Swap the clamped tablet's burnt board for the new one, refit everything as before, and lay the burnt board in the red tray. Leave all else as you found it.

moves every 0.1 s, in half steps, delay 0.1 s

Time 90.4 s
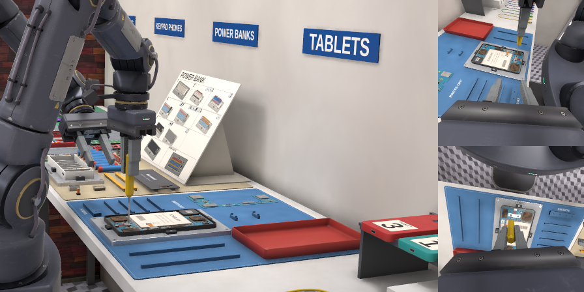C511 R463583604500600500456500590015e448491535 L443586642545563437418500442040e371493649

R499500498500524500500
hold
hold
R499500496499530498500
R497502497499558498500
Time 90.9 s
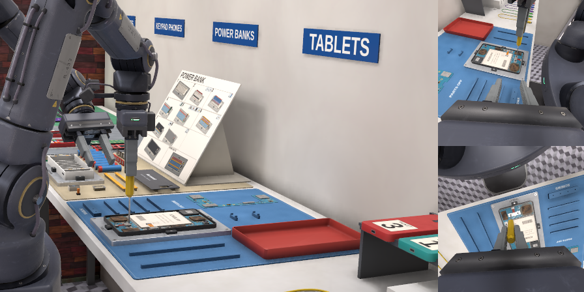C511 R463583604500600500477500597015e447491535 L443586642545563437418500442040e371493649

R497502497500568500500
R499502496502564499500
R499504498502540499500
R497506499500506500500
R499504498500452500500
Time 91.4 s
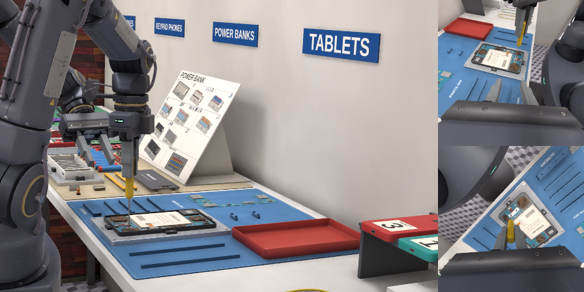C511 R463584604501600500526500597015e445491536 L443586642545563437418500442040e371493649

R499502498500406500500
R499502498500384500500
R500502500500380500500
R497502499500380500500
R497502499500380500500
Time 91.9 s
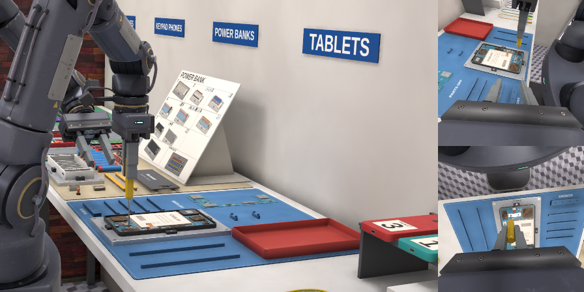C511 R463584604500600500440500580015e450492535 L443586642545563437418500442040e371493649

R497502499500380500500
R499502498498378501500
R499502498500378500500
R499502498500382500500
R499502498500378500500
